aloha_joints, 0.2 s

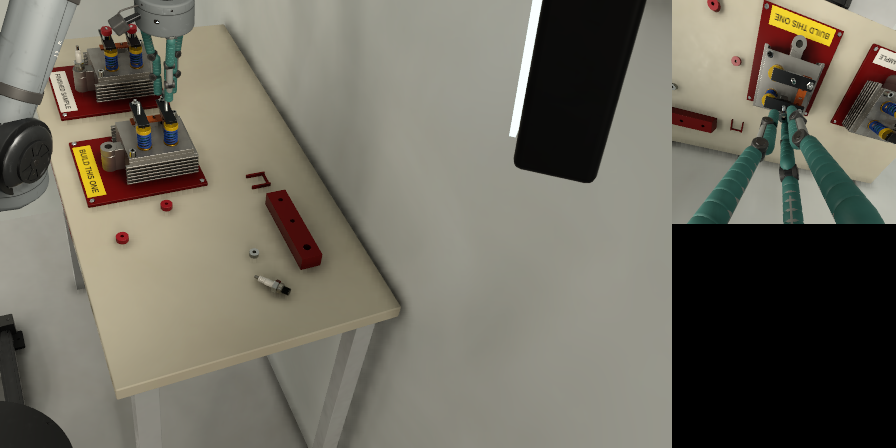R joints 5 -47 30 86 -21 75 -39, 513 254 1021, 0 0 -100, -86 51 0, 16. Torso joints 780. Base. Camera 224 -830 1808, 40 59 -70, 89 -42 15
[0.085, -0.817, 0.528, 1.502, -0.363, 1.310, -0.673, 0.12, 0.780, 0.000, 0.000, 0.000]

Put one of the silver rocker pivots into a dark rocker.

[0.087, -0.819, 0.529, 1.506, -0.361, 1.306, -0.671, 0.08, 0.780, 0.000, 0.000, 0.000]
